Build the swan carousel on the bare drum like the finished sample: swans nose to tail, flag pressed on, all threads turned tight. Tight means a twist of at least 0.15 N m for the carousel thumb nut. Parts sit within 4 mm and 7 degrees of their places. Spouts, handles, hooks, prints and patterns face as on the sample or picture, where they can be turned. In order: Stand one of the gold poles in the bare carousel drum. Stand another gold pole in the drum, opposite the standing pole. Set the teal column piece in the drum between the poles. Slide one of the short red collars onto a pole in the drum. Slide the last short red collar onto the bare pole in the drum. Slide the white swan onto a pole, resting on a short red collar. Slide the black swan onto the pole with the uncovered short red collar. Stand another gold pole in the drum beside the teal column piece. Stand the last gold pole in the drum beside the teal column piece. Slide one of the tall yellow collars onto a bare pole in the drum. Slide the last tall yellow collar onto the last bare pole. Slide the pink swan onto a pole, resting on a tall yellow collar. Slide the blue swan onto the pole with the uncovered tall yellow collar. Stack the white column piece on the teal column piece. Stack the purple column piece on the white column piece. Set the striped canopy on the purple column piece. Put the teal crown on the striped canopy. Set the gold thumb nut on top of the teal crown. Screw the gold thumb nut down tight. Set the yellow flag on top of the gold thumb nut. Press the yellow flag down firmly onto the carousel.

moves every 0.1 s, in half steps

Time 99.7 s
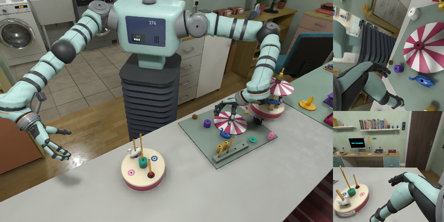C541 R418631354568570523530502405081t513490603i518589604m503590605e396589435 L565650410473592470550487414064t513499604i520423606m506423606e607576463

L597496542504504493500
L596496540504504493500
L596496540504504493500
L594498539504504493500
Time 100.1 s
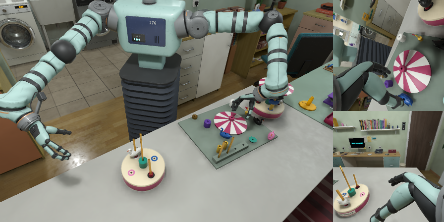C541 R418631354568570523530502405081t513490603i518589604m503590605e396589435 L587650419476594474547488413064t513499604i520423606m506423606e607565468

L595498542504504493500
L595498542503504492500
L594500539503504492500e503502514
L586518536504504493500e512538518
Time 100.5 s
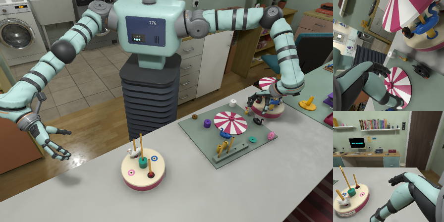C541 R418631354568570523530502405081t513490603i518589604m503590605e396589436 L609651427480595477544488411064t513499604i520423606m506423606e607562470

Re503500499 L576538534503502495500e514566522
L548544522e511570519
Re497504501 L520540513501500496500e507560514
L504522505
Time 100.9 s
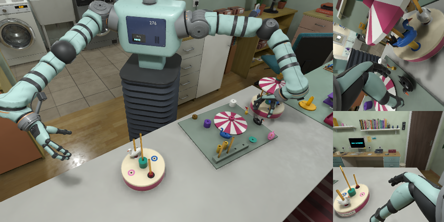C541 R418631354568570522530502405081t513490603i518589604m503590605e396590436 L618661432481596478543488410064t513499604i520423606m506423606e610575475

hold
hold
L498496503500500500500
hold
